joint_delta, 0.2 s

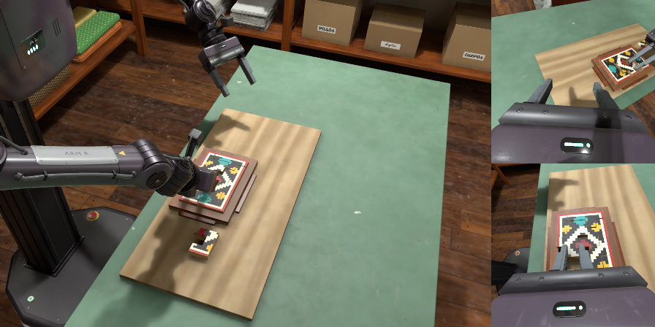R joints 84 39 -113 93 -25 20 -121, 498 -8 871, 1 72 -70, 100 -1 1, 20. L joints 57 92 -80 127 -19 -9 -99, 490 257 956, 66 -40 -64, -51 -86 1, 80. Torso joints 737. Base. Camera 829 -714 1668, -22 68 -70, 95 32 2

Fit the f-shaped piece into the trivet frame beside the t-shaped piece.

R494497498495504499497494 B500500500
